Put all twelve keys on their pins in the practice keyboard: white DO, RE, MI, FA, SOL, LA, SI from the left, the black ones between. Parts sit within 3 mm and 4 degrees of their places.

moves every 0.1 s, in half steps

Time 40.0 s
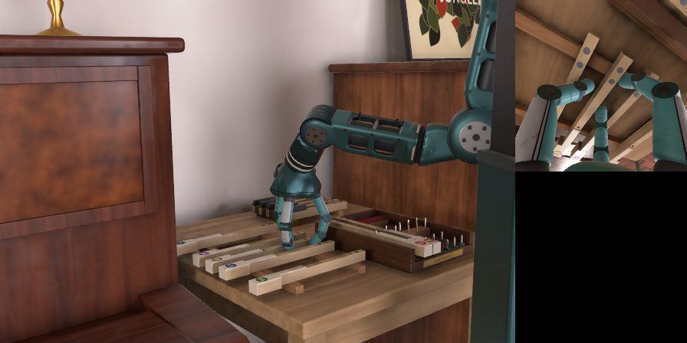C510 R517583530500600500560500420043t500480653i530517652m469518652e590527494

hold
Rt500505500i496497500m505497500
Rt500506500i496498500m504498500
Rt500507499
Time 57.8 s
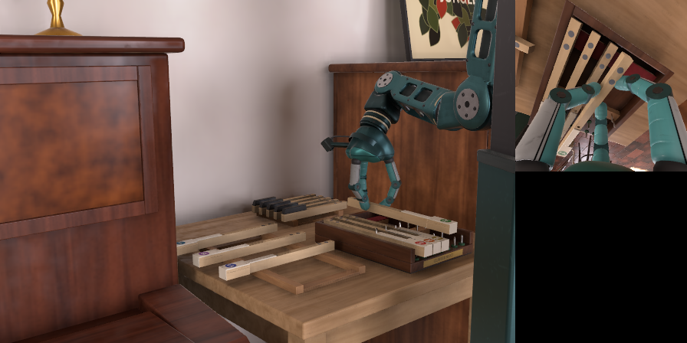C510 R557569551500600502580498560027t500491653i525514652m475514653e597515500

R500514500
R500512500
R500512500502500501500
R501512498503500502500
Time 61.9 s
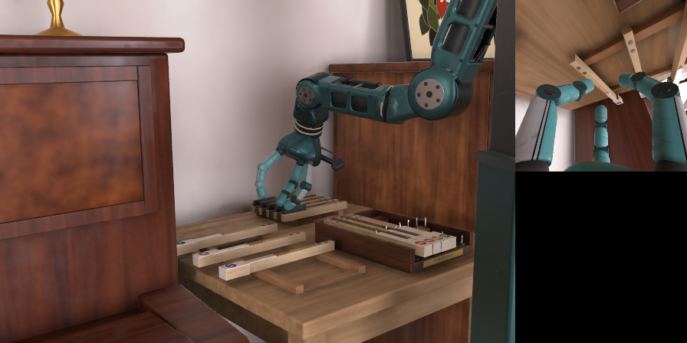C510 R508567556461590480478470407044t500480652i531518653m469518653e579511509

R456510501541406474500
R454514499540406473500
R454516499540408473500
R459520500533422478500
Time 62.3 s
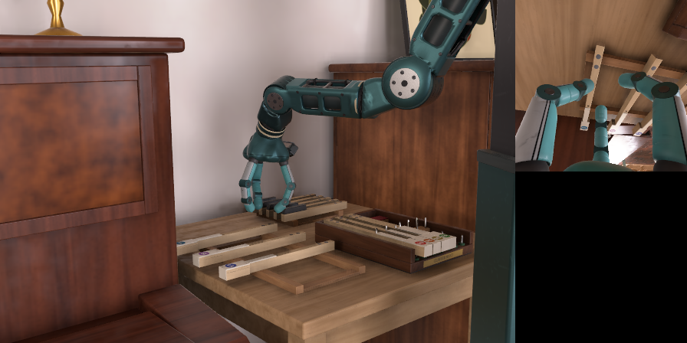C510 R499571557493599491540495409044t500480652i531518653m469518653e568506511

R469524501525440484500
R482522501515464491500
R493518499507484498500
R500510500
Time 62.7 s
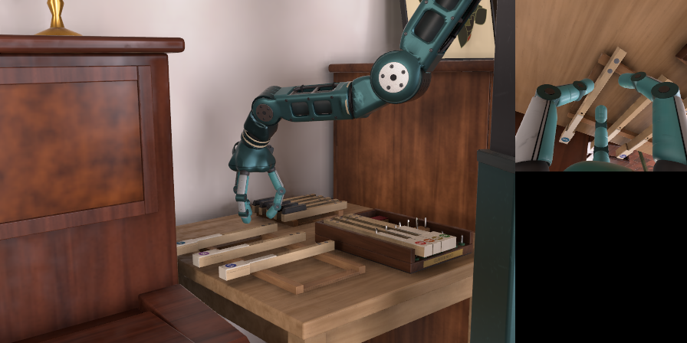C510 R496575557500600500560500420044t500480652i531518653m469518653e562503512

hold
hold
hold
R500516500
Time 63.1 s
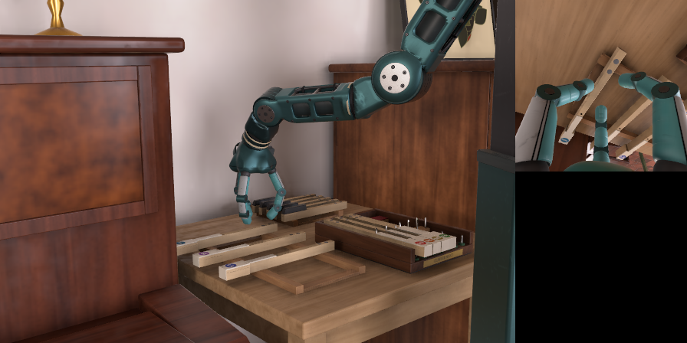C510 R496575557500600500560500420044t500480652i531518653m469518653e563503511

R500530500
R500530500
R500524500
R500516500
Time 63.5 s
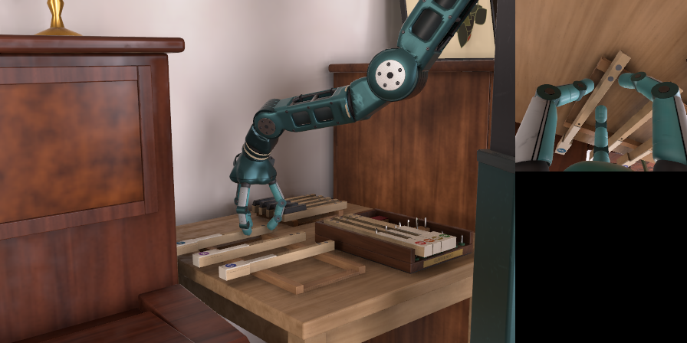C510 R496582557500600499560499420044t500480652i531518653m469518653e561502512

R500512500
hold
hold
hold
Rt500505501i495497500m506497500
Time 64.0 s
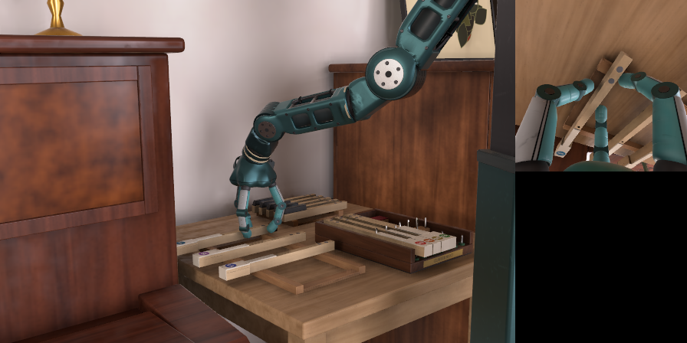C510 R496583557500600500560500420044t500480652i531518653m469518653e560502513

hold
Rt500505501i495497500m506497500
Rt500508499i496498500
Rt500509498
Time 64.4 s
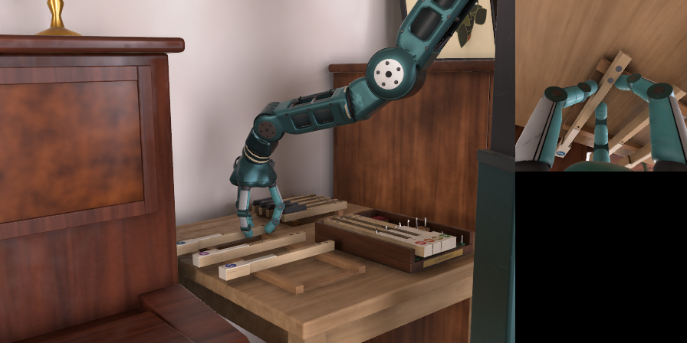C510 R496583557500600500560500420031t500486653i525515653m475514653e560502513

Rt500510497
Rt500511495i498499499m503498498
Rt500512494i497498499m504498498
Rt500513493i495497499m505497498
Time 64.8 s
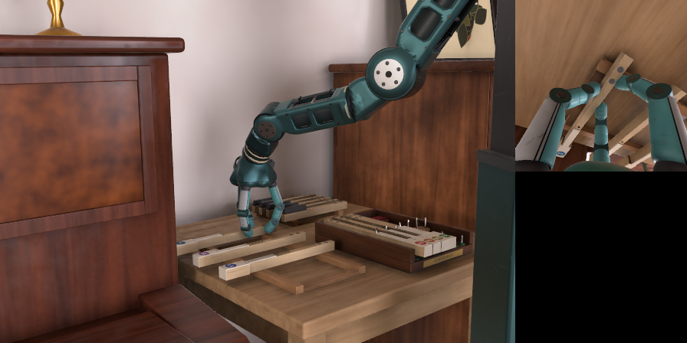C510 R496583557500600500560500420028t500490653i525514653m475514653e560502513

R500500500t500514493m506497498
Rt500514492i493496498m507496498
hold
R500498500
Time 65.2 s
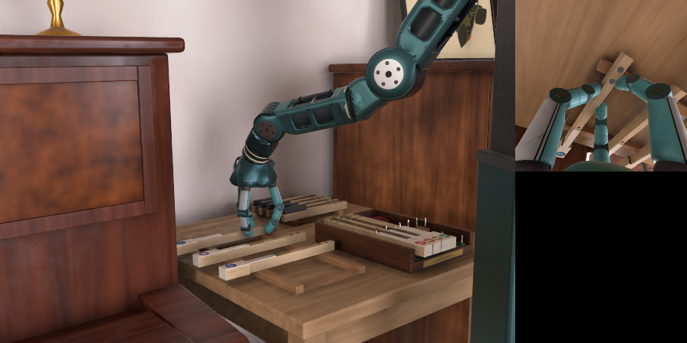C510 R496583557500600500560500420028t500491652i525514653m475514653e560502513

R499488502
R502474501
R503454500500504500500
R508440499497512500500
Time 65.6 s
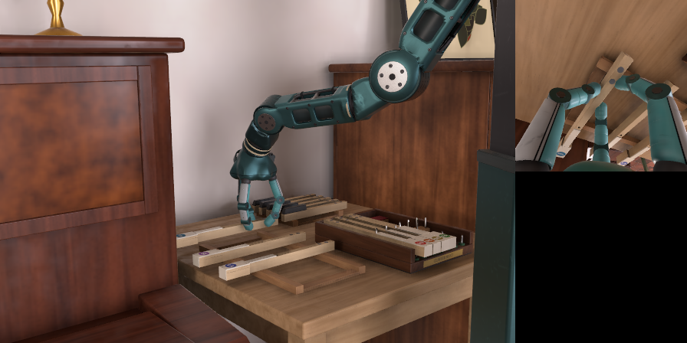C510 R496577557500600500559500419028t500491652i525514653m475514653e562503512

R520444501489532504500
R534456502481556508500
R543470501476578511500
R547478502474594513500
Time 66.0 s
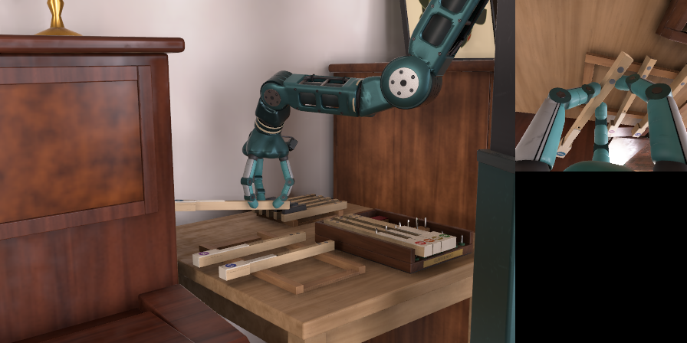C510 R502567557491599490525492403028t500491652i525514653m475514653e568506511

R547486502476600517500
R546488503479600519500
R544494502480600522500
R543496501481600523500
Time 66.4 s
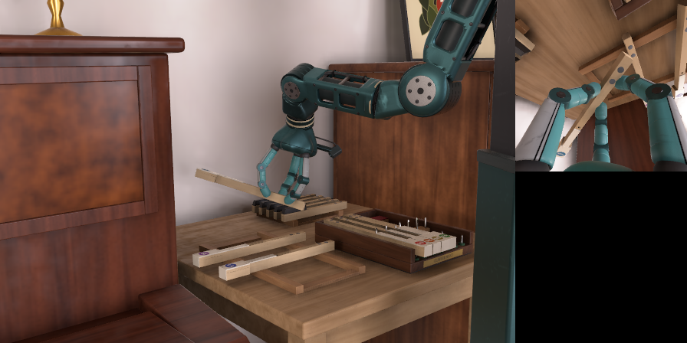C510 R511565557467594489457475413028t500491652i525514653m475514653e576510509

R541498500483600522500
R541498500484600523500
R541500500486600524500
R542502498487600523500
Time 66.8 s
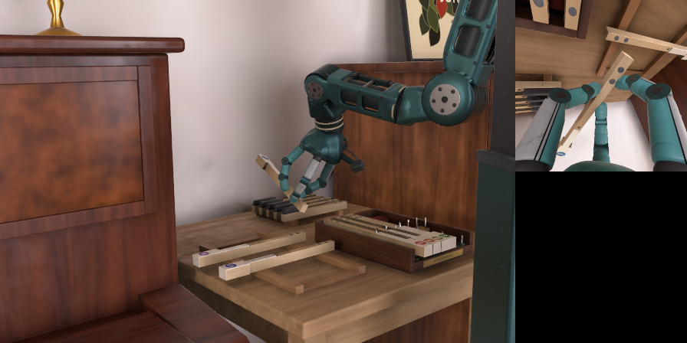C510 R520564557450586511417456467028t500491652i525514653m475514653e585513503

R542502498488602521500
R542500498488602521500
R541500500487600520500
R543500501486602517500
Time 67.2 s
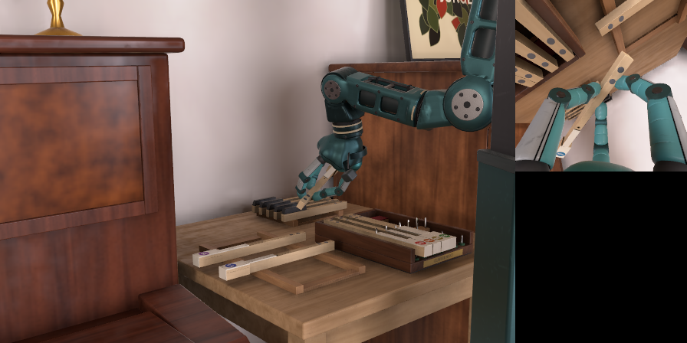C510 R529564557457580541425442534028t500491652i525514653m475514653e592515498

R543498501485602516500
R546498501483602515500
R546498503480602512500
R547498502474602510500
